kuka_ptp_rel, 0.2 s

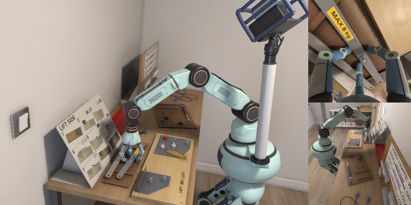R joints -29 46 71 -3 58 -82, 510 306 28, -5 1 -100, -39 92 3, 47, tips 0 -31 146, 27 15 146, -27 16 146. Torso joints 268. Base. Camera 247 1396 784, 15 -91 -38, -98 -20 9

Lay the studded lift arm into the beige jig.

PTP_REL {A1 0.02, A2 0.29, A3 0.15, A4 -0.01, A5 -0.45, A6 0.01}
